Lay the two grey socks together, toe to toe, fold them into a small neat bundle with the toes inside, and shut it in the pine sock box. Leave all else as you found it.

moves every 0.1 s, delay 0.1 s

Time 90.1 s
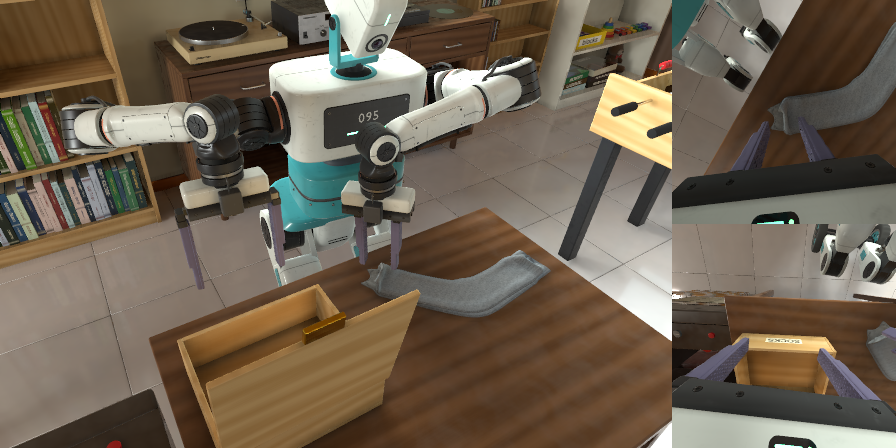C538 R461641400507598484591500541128e392596444 L523665432507600497595492468053e583585469

L501521499500499500500
L501522499
L500518500
L500512500500499500483
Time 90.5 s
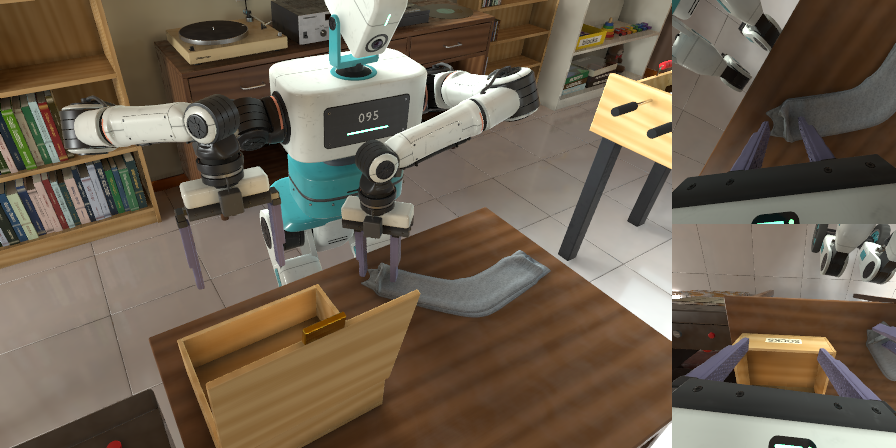C538 R461641400507598484591500541128e392596444 L523674432507600498595492469053e583589467

L502506499
L504502498500500500467
L506502498
L507502498500500500479
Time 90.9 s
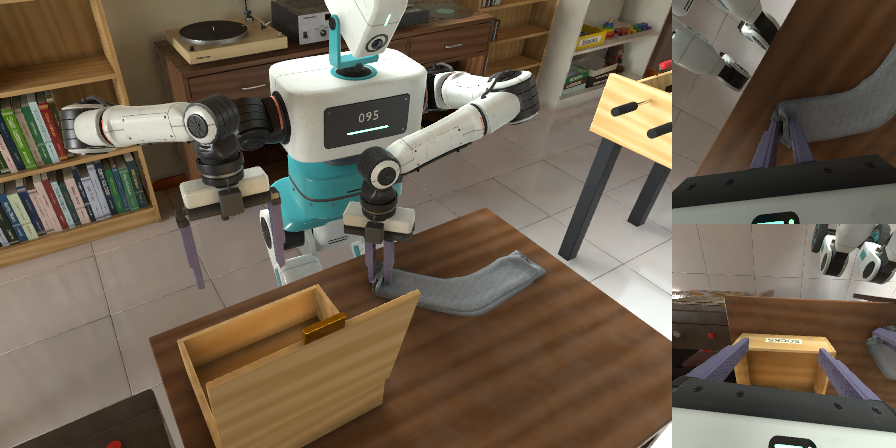C538 R461641400507598484591500541128e392596444 L525675431507600497595492470020e584590467

L509502497500500500500
L509502497
L509502498
L508502499
